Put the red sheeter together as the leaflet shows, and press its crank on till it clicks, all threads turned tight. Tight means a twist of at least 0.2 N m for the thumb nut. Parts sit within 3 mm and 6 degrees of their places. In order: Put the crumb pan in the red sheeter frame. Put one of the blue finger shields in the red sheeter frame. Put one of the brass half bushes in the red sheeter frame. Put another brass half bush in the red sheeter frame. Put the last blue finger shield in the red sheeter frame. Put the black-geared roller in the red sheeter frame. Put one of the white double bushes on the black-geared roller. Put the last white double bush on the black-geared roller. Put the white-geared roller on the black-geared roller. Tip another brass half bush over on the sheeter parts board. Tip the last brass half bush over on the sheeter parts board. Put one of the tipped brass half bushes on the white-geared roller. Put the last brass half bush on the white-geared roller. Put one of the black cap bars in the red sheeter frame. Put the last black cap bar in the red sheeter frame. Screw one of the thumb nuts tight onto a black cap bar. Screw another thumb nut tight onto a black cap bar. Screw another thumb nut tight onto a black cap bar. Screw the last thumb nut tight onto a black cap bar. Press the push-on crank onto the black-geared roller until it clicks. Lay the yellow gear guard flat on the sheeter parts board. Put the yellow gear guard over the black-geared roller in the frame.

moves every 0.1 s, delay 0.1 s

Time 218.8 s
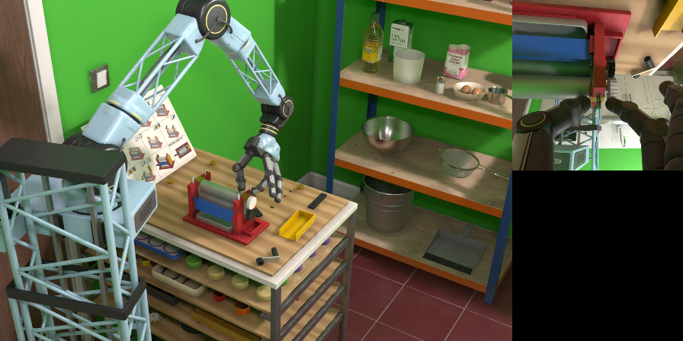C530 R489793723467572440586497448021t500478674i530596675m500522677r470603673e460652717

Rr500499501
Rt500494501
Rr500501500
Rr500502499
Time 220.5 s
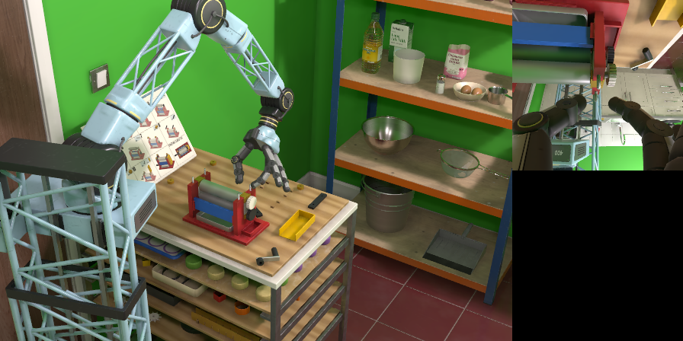C530 R489786723467572440586496448032t500471676i530623658m500526678r470623659e457647715

Rt500458506i500501499m500541504
Rt500445499m500554499r500502499
Rt500453494m500543495
Rt500472494
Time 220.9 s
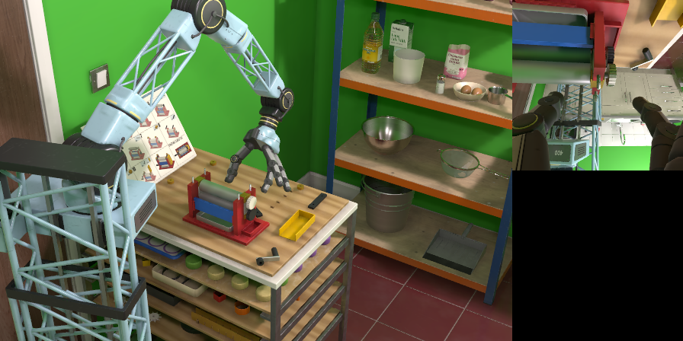C530 R489786723467572440586496448123t500428682i530625657m500574682r470624657e457647715

Rt500487496m500510497
Rt500495498
Rt500498499m500500499
R508499505503500498500t500503499m500496500
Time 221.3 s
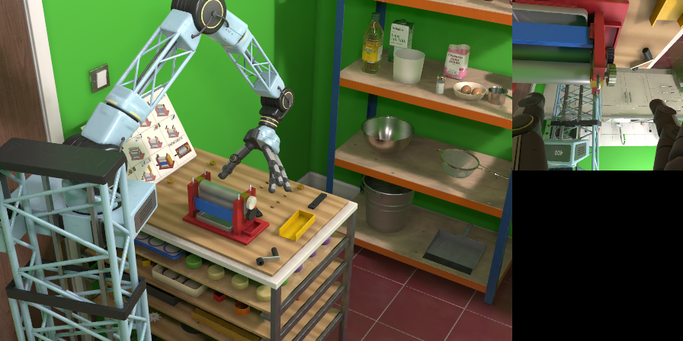C530 R489786723467572440586496448152t500409677i530625657m500590678r470625657e457647715

R519499511506500496500t500506499m500493500
R533499519510500494500t500509499m500491500
R542499525513500492500t500510499m500490499
R549499530516500490500t500510500m500490500
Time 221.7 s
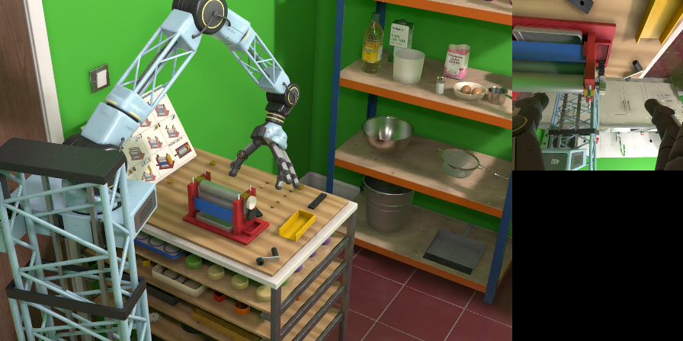C530 R498786729471580447585497448141t500416676i530625657m500581678r470625657e458647713

R552499532517500489500t500508500m500490500
R553502532517500489500t500507500m500489500e514501487
R551507531517500489500t500506500m500489500
R547518528516500490500t500506500m500489500
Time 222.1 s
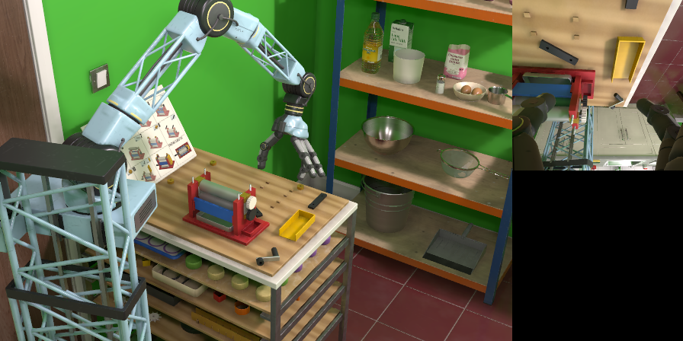C530 R519787742483592466585497447118t500426676i530625657m500567678r470625657e462647709

R541529525514499491500t500507500m500489500
R536541523512499492500t500508500m500488500
R533549520512500492500t500509500m500488500
R530552518511500493500t500509499m500488496
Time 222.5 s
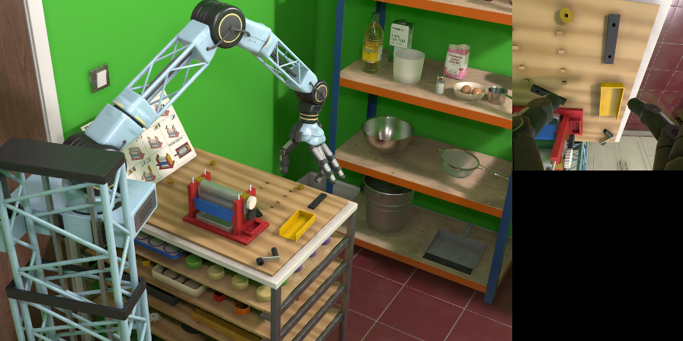C530 R535799753493598483585497448097t500434676i530625657m500554678r470625657e470655709

R528551517510500493500t500509499m500488491
R524545516509500494500t500509500m500489487
R519537512508500495500t500509500m500490486e517525498
R511522507505500496500t500510499m500491490e511515497
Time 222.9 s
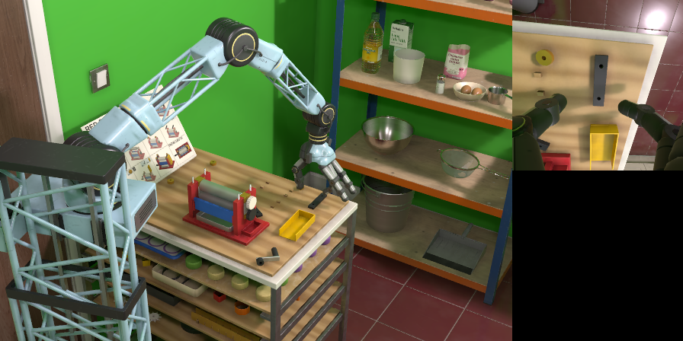C530 R546818760500600495585497447071t500443676i530625657m500538667r470625657e479669711

R505509503t500510495m500490495e504505498
Rt500511490m500497499
R499500500t500511486m500496500
Rt500510486
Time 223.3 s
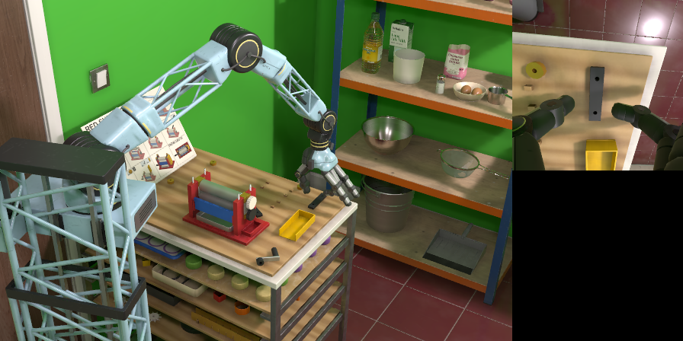C530 R548822761503600498585497447049t500457670i530625657m500529660r470625657e482673710

Rt500510491
Rt500508496
Rt500501502m500498499
Rt500500503i500496504m500490496r500496503
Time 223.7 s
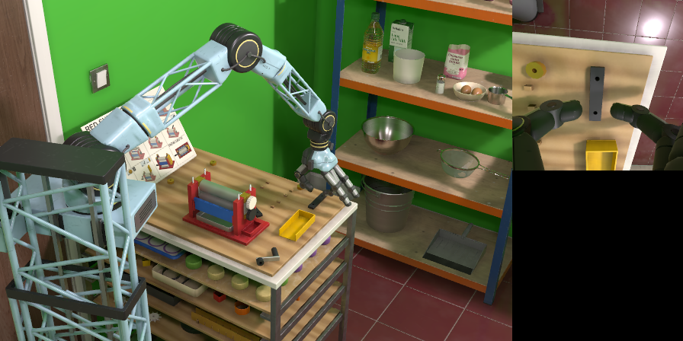C530 R548822761503600498585497447035t500468657i530625657m500527660r470625657e482672710

Rt500496500i500500501m500499500r500500501
Rt500500498m500502501r500501499
Rt500504498
hold
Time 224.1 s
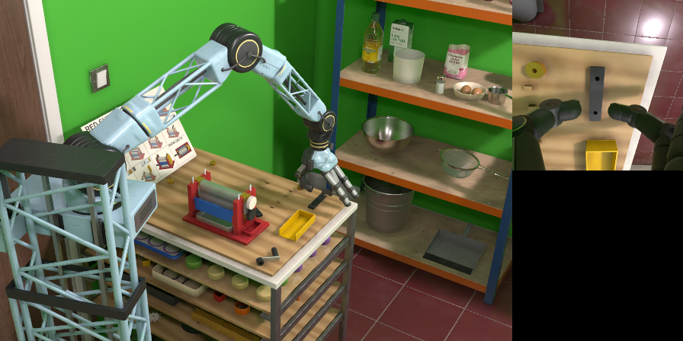C530 R548822761503600498585497447035t500466658i530623658m500525660r470624657e482672710

Rt500504500i500502498
R500508500
R500517500501500500500
R500522500
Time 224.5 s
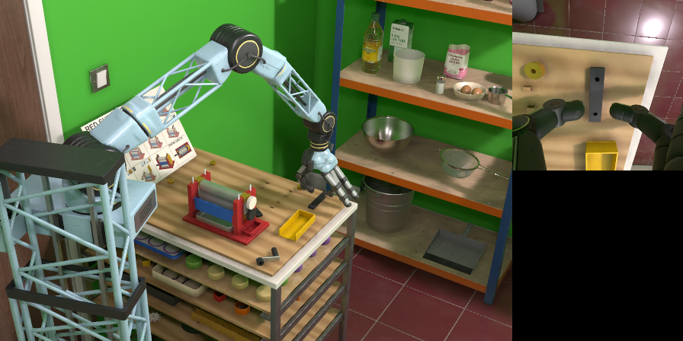C530 R548824761503600498585497447032t500471658i530623658m500526660r470624657e482673710

R500519500
R499512500
hold
hold
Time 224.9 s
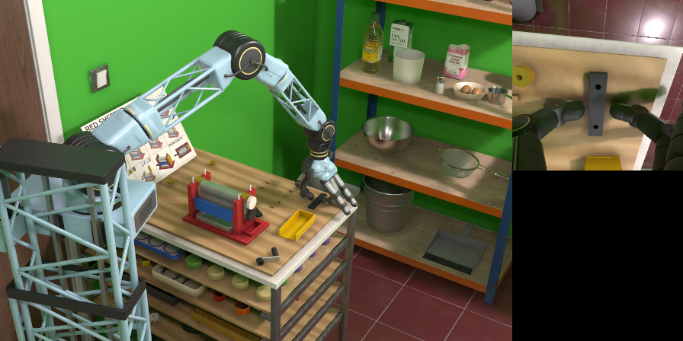C530 R548831761503600499585497447032t500471658i530623659m500526660r470624657e484678711

hold
R499500499t500502500i500502498m500497500
Rt500504500m500495500
Rt500504500
Rt500504500m500495500
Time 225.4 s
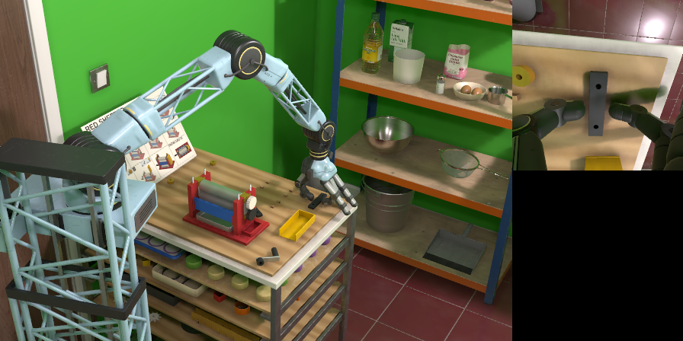C530 R548831761503600499585497447029t500472658i530622659m500524660r470624657e484678711

Rt500504500m500495500
Rm500495500
Rt500504499m500495500
Rt500504499m500500501
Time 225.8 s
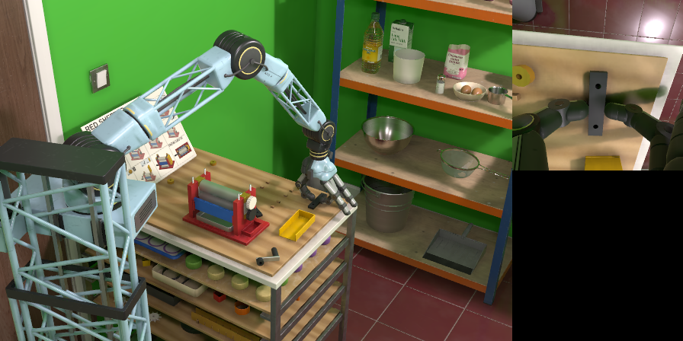C530 R548831761503600499585497447019t500476658i530622659m500518660r470624657e484678711

Rt500502498i500502498m500495497r500499501
Ri500500499r500496504
Rt500502499i500499500m500493497r500495504
Rm500495498r500495505
Ri500502498m500496499r500496503
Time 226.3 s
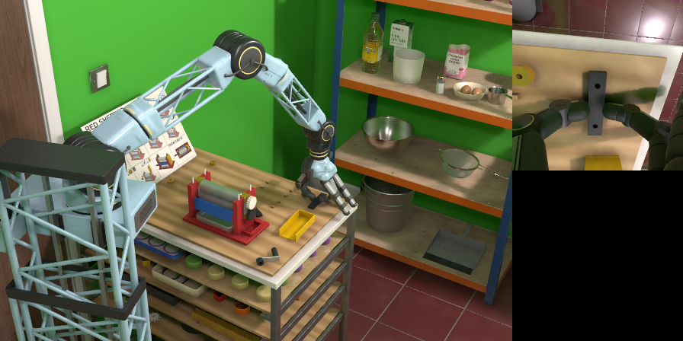C530 R548831761503600499585497447015t500478657i530619662m500516659r470622660e484678711

hold
Rt500503499
hold
R500500499
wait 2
